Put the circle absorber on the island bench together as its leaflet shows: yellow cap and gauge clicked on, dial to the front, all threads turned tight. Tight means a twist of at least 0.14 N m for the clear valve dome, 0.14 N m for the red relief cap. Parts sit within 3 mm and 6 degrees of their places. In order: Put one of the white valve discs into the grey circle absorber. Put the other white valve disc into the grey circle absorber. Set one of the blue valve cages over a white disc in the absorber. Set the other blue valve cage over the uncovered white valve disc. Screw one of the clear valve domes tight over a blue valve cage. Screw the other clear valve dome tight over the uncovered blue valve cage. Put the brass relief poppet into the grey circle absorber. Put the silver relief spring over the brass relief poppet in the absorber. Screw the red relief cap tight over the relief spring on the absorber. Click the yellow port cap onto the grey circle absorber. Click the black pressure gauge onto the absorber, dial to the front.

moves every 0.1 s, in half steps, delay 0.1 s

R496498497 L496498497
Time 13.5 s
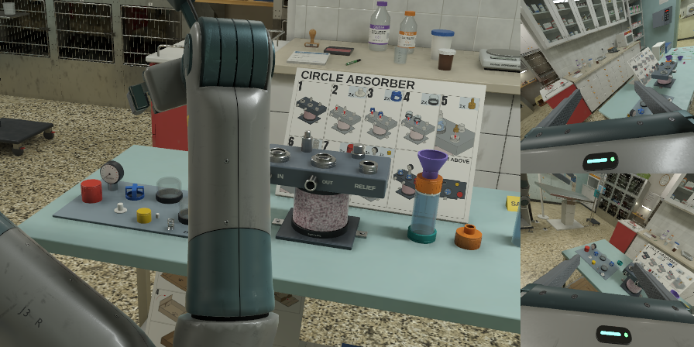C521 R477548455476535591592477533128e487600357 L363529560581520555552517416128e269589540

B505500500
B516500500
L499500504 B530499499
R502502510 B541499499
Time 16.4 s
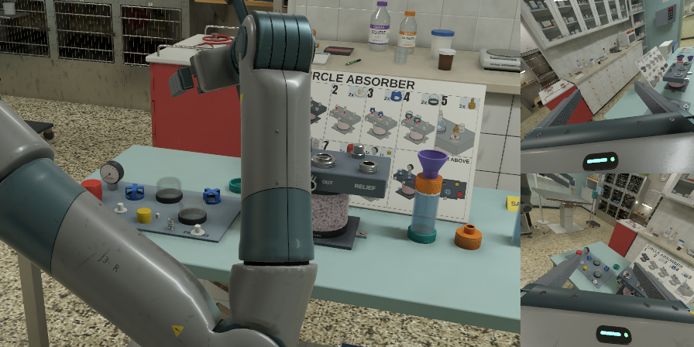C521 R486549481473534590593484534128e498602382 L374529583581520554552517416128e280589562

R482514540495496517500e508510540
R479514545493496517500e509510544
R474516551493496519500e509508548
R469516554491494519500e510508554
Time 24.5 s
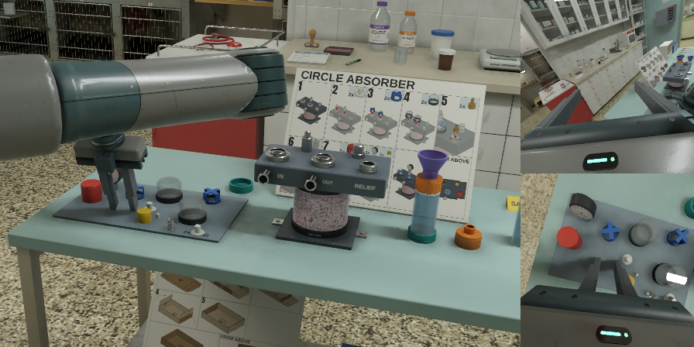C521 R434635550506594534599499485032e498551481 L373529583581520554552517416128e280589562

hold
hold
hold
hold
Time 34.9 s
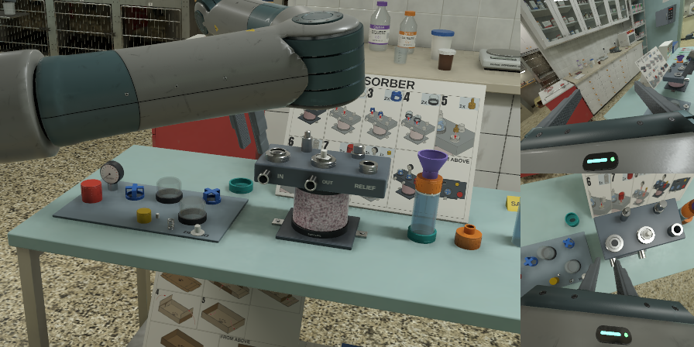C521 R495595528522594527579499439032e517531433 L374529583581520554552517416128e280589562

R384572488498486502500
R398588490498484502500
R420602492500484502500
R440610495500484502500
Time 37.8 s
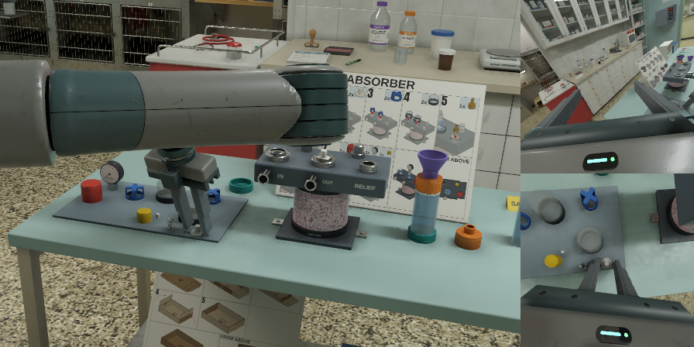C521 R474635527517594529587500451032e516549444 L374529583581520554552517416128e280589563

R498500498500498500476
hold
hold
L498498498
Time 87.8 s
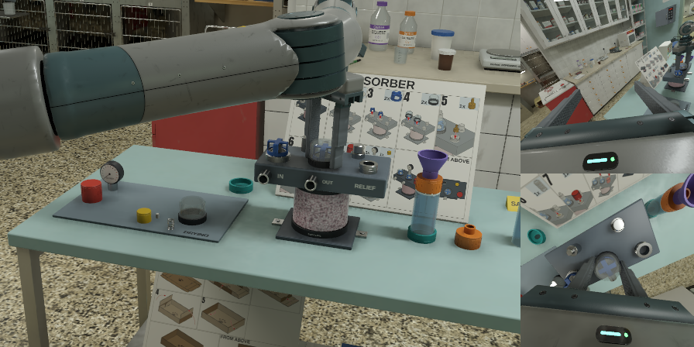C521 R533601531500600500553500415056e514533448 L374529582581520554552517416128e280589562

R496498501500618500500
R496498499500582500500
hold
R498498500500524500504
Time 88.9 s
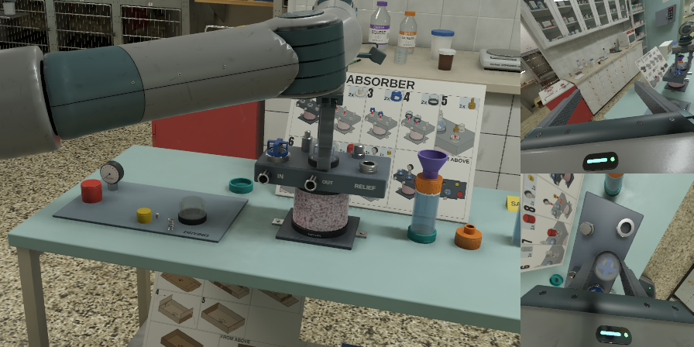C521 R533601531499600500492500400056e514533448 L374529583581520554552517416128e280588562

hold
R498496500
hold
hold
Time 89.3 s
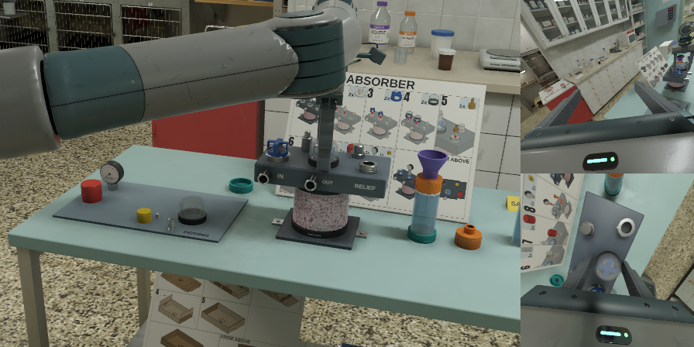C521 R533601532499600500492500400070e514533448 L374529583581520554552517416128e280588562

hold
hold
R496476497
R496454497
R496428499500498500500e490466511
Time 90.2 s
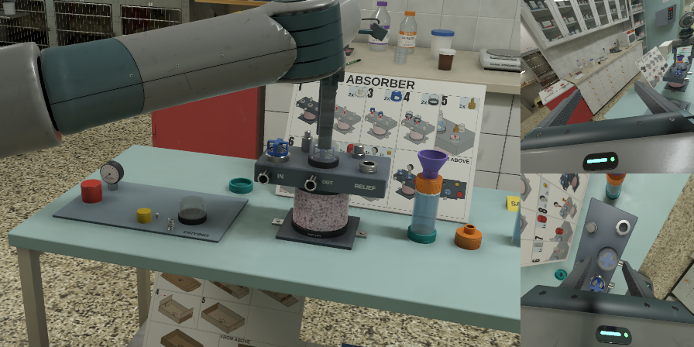C521 R532587532499600500497500400074e512526449 L374529583581520554552517416128e280588562

R394490516500452500500
R376512519500450500500
R367522522500450502500
R363526521500450502500e491504531
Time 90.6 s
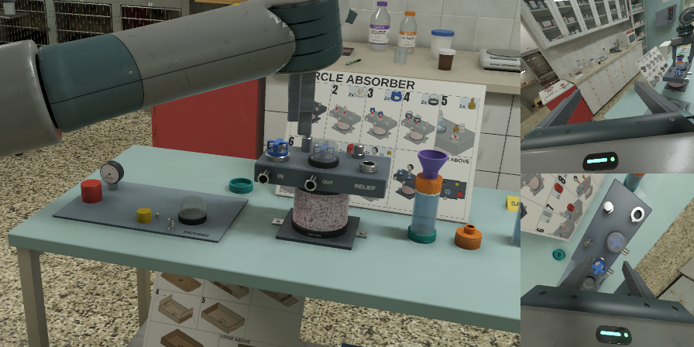C521 R516585535500600500523500403074e512526450 L374529583581520554552517416128e280588562

R361528521500450502500e488504537
R363530519500450500500e485502542
R370536518500450500500e482506550
R380544518500448502500
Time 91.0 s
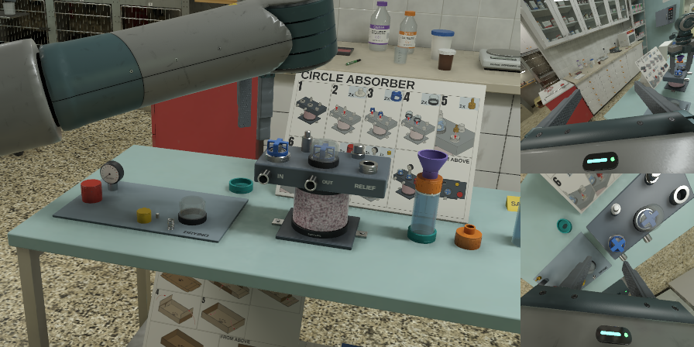C521 R494590538501600500549499413074e510526455 L374529583581520554552517416128e280588562

R392554515500448502500
R407566514500450502500
R422576510500450502500
R438588508500450502500
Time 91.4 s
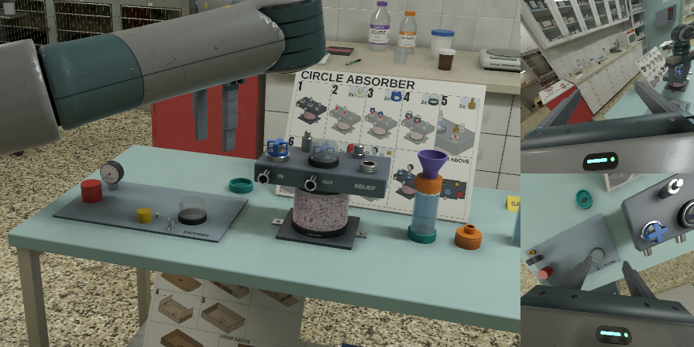C521 R478599541501600499571499430074e508530462 L374529583581520554552517416128e280588562

R453596505500452502500
R469598503502456500500
R482592501502462500500
R490574498502474500500
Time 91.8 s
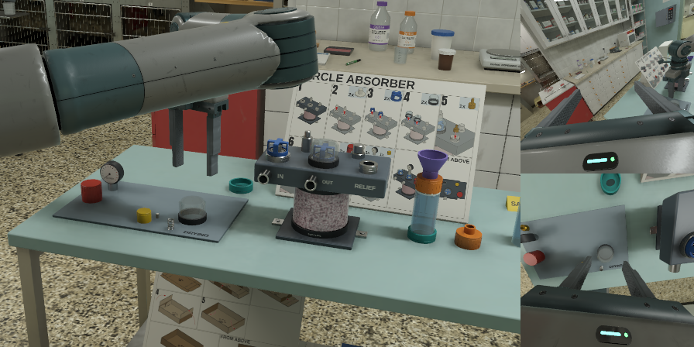C521 R471612542500600499586499448074e507536466 L373529583581520554552517416128e280588562

R494552497
R498532498
R498518498e497504506
Re497500506
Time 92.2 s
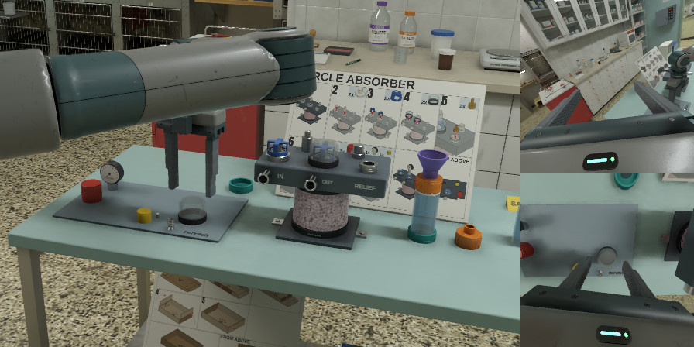C521 R470623542500600500591500459074e507542467 L374529583581520554552517416128e280588562

hold
hold
R500500498
hold
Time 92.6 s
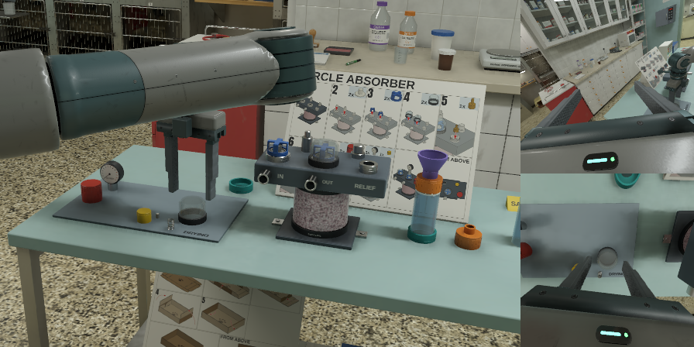C521 R470624542500600500591500459074e507541467 L373529583581520554552517416128e280588562

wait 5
R500498498
hold
hold
R500510498
R500522498
R500536498
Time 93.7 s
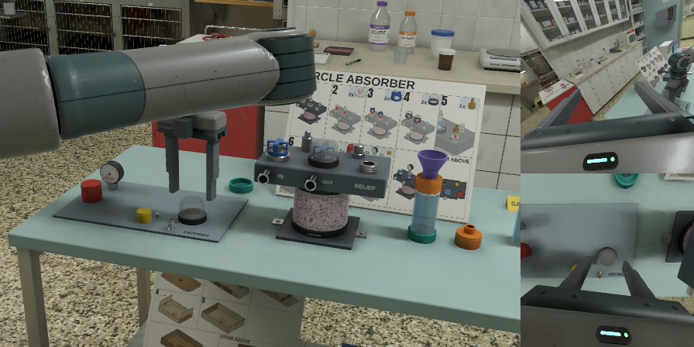C521 R470624542500600500591500459074e507541467 L373529583581520554552517416128e280588562

R498542498
R498546498
R498546498
R498538500
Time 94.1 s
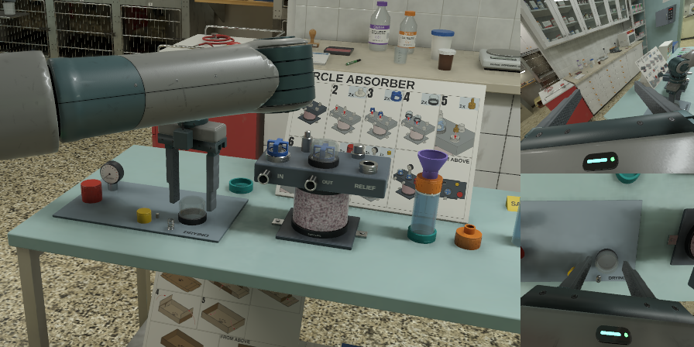C521 R470632542500600500591500459074e506546467 L374529583581520554552517416128e280588562

R500530498
R500518498
hold
hold
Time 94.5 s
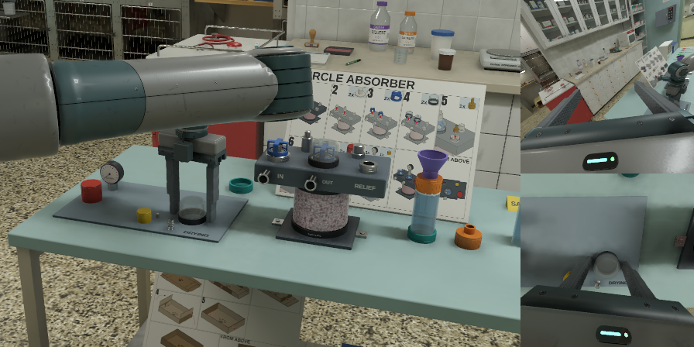C521 R470637542500600500591500459074e506548468 L374529583581520554552517416128e280588562

R498500498500500500479
hold
hold
hold
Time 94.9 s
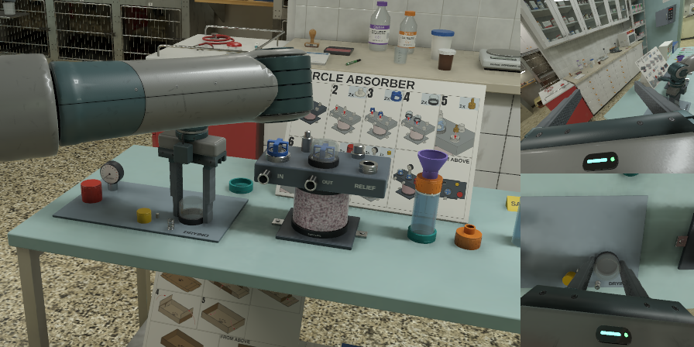C521 R470637542500600500591500459056e506548468 L374529583581520554552517416128e280588562

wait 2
R498476498
R498452498500498500500
R500420500500488500500
R500400500500474500500e501450496
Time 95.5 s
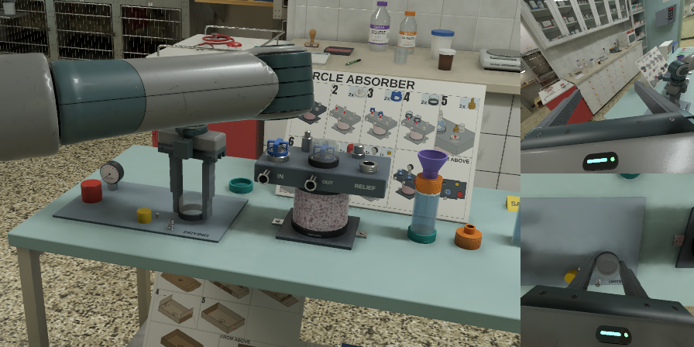C521 R470631542500600500592500460056e507545467 L374529583581520554552517416128e280588562

R500384500500462500500e499438496
R500378498500454500500
R503376496498450500500
R509380495498448500500
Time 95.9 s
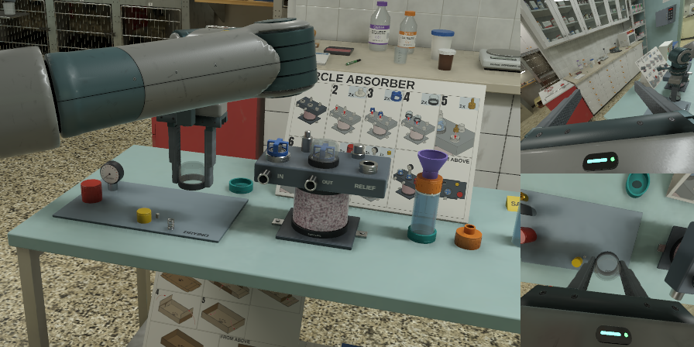C521 R470613542500600500598500482056e507536466 L373529583581520554552517416128e280589562

R521388495500448500500
R535398493500448500500
R550410492500450500500
R564422490500450500500
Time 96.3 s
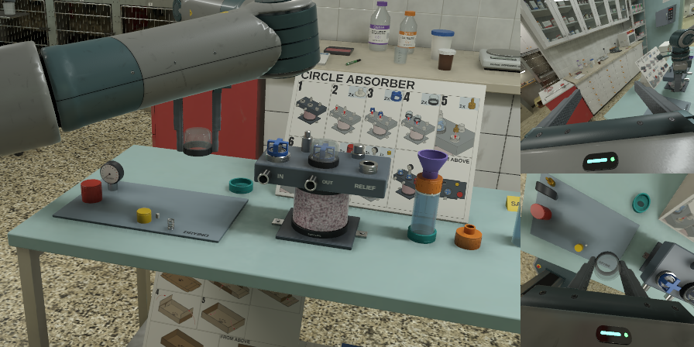C521 R474598542500600500600500507056e507530464 L373529583581520554552517416128e280588562

R579436488500448500500
R593446488500448500500
R606456484500448500500
R614464483500450498500e510494473
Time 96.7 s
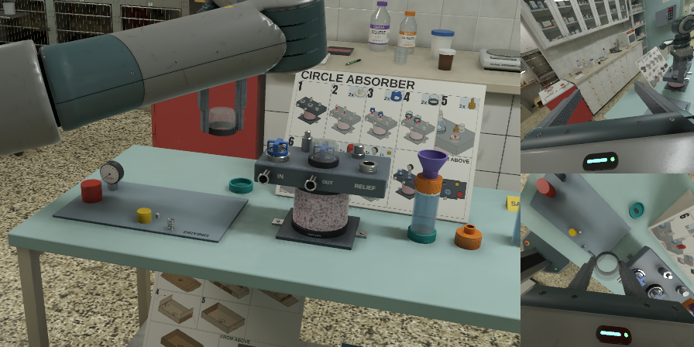C521 R489587540500600500592500538056e509527457 L374529583581520554552517416128e280589562

R620470484500450498500e508492477
R616476484500450498500e507498483
R595494487500454498500e506506491
R566514490500460498500
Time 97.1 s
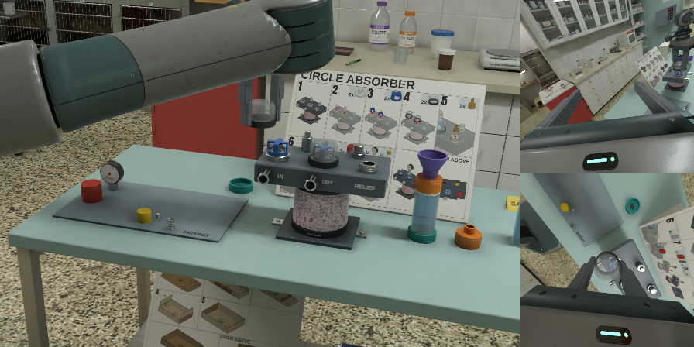C521 R507583538500600500579500561056e511527453 L374529583581520554552517416128e280588562

R537528494500472498500
R517530497500482498500
R505524497
R500516498
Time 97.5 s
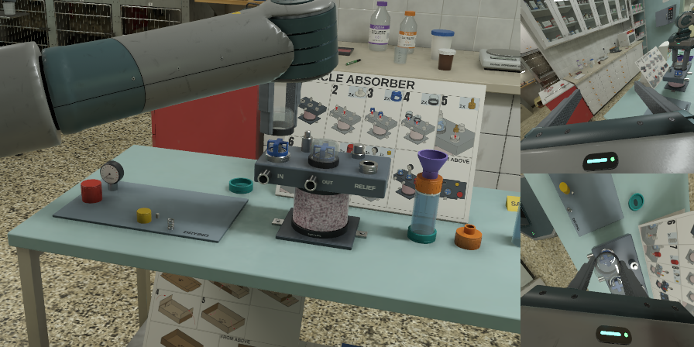C521 R512588538500600500571500571056e512529452 L374529583581520554552517416128e280588562

hold
hold
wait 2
R496504497
R496512497
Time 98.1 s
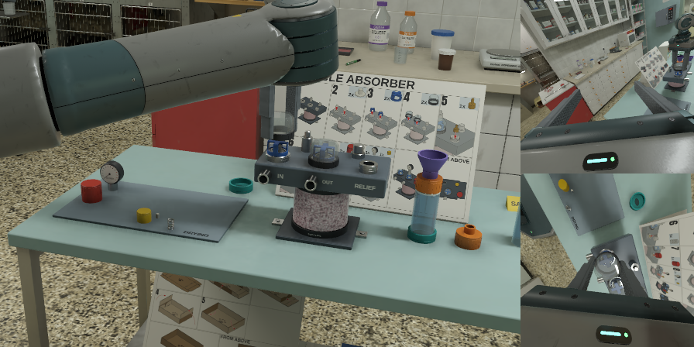C521 R512589537501600500570499571056e512530452 L374529583581520554552517416128e280588562

R496524499
R496530499
R496534499
R498536498
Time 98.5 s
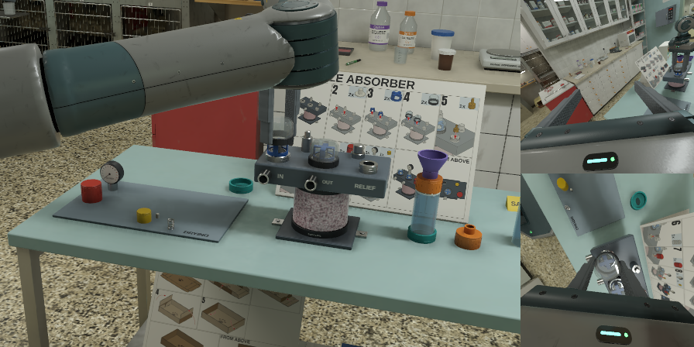C521 R512593538501600500570500571056e512532452 L374529583581520554552517416128e280588562

R498532498
R498528498
R498518498
R498510498
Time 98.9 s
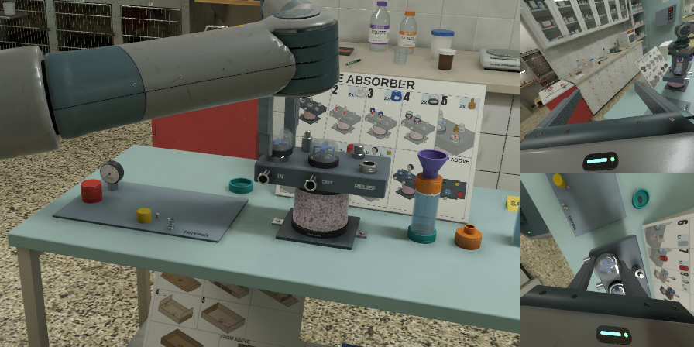C521 R512599538501600500570500571056e513534452 L374529583581520554552517416128e280588562

hold
hold
R498502500500544500500
R498502500500590500500
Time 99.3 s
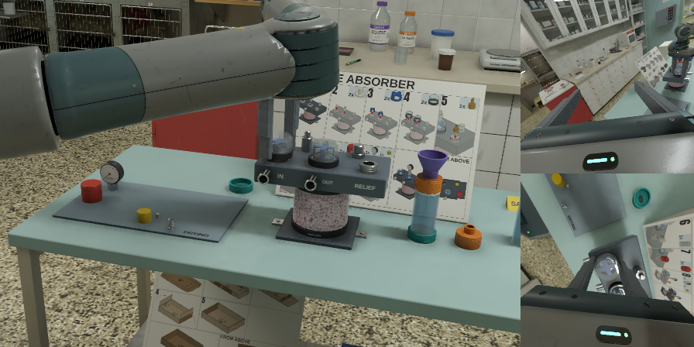C521 R512599537500600500573500568056e513534452 L374529583581520554552517416128e280588562

R498502498500626500500e497494508
R498502498500642500500
R498502498500646500500
R498500498500648500500
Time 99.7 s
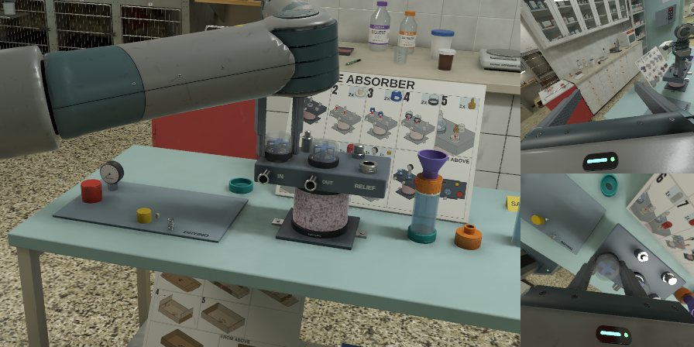C521 R512599537500600500600500504056e512533452 L374529583581520554552517416128e280589562

R496500497500650500500
R496500497500650500500e497494508
R496500497500650500500
R496500499500650500500
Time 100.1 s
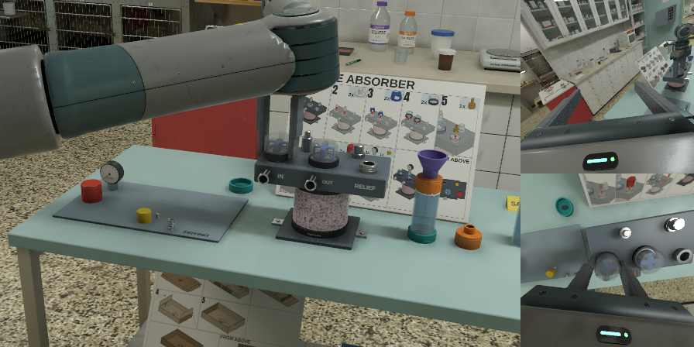C521 R512599537500600500571500430056e512532452 L374529583581520554552517416128e280589562

R496500499500650500500
R496500499500650500500e496494510
R496500499500648500500
R496500499500648500500
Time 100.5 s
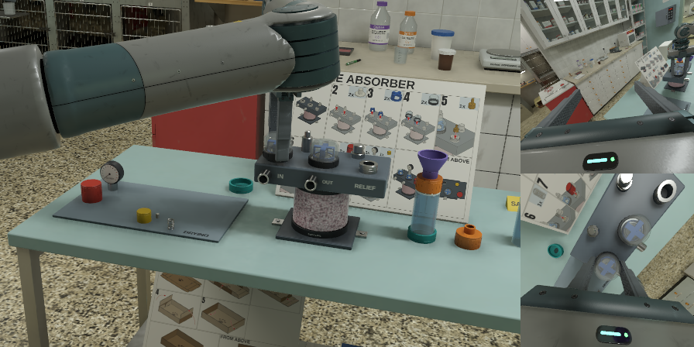C521 R512599537500600500508500400056e512532452 L374529582581520554552517416128e280588562

R496500499500648500500
R496500499500648500500e496492510
R496500499500636500500
R496500499500618500500
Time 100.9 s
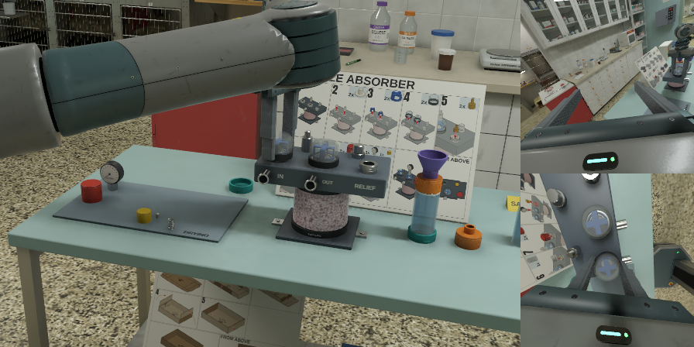C521 R512599537500600500427500432056e512530452 L374529582581520554552517416128e280588562

R496500499500580500500
hold
R496498499500518500500
hold
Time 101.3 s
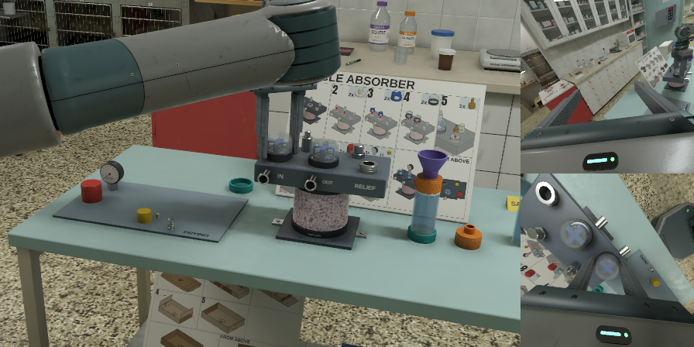C521 R512600537500600500408500460056e512530452 L374529583581520554552517416128e280589562

hold
hold
R496498501500500500512
hold
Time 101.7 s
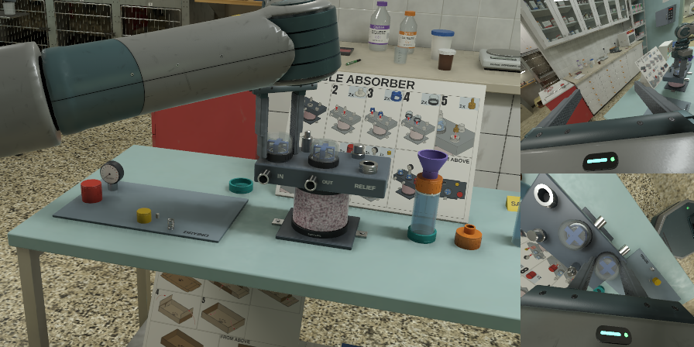C521 R512600537500600500408500461069e512530452 L374529583581520554552517416128e280588562

hold
R498498498
R499498496500494500500
R499498496500458500500
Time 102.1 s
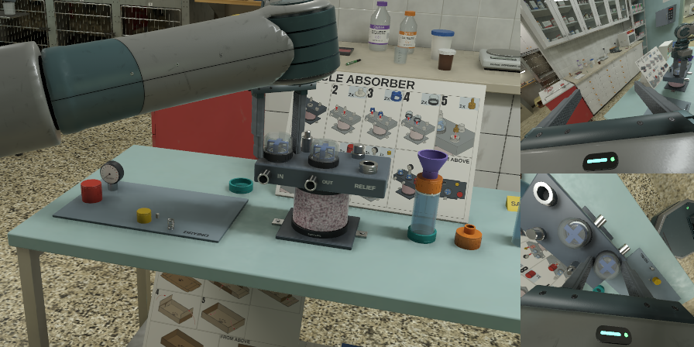C521 R512600538500600500408500460068e512530452 L374529583581520554552517416128e280588562

R498498498500416500500
R498498498500382500500e498506510
R498498500500366500500
R498498500500360500500
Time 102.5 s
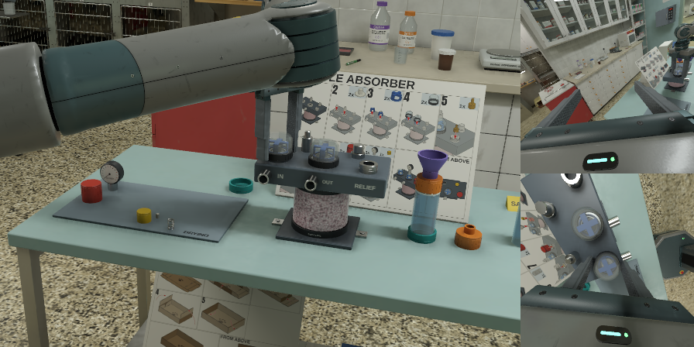C521 R512600537500600500441499419068e512531452 L374529583581520554552517416128e280588562

R498498498500360500500
R498498498500360500500
R498498498500358500500e499508508
R498498498500358500500
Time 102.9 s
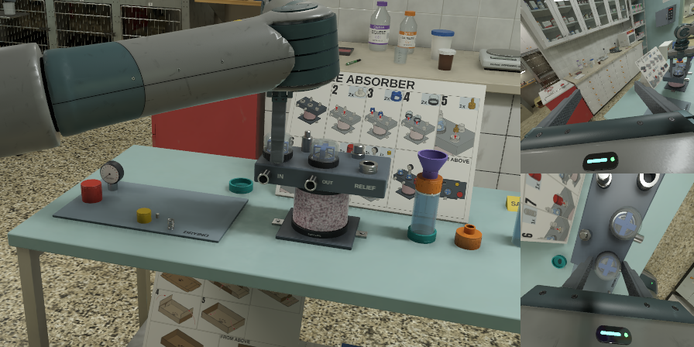C521 R512600537500600499504499400068e512532452 L374529583581520554552517416128e280588562

R498498498500358500500
R498498498502358500500
R498496500502358502500e499506508
R498498498500358500500
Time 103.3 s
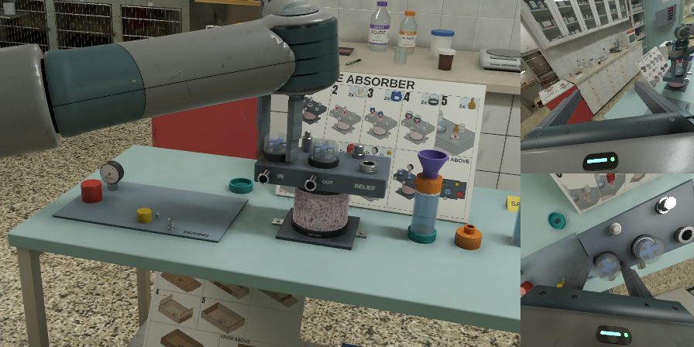C521 R512600537500600500580500440068e512533452 L374529583581520554552517416128e280588562

R498498500500358500500
R498498500500358500500
R498498498500360500500
R500498498500360500500e497500506
